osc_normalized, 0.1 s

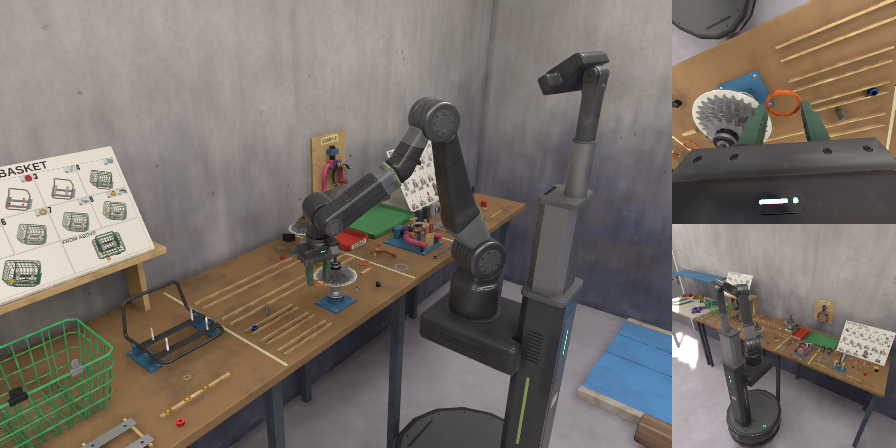R 377 343 136, 13 -8 -99, 27 96 -4, 41. Base. Camera -481 1251 812, 61 -70 -38, -76 -65 -1

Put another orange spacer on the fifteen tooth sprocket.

[0.029, -0.109, 0.106, 0.007, -0.062, 0.030, 0.44, 0.000, 0.000, 0.000]
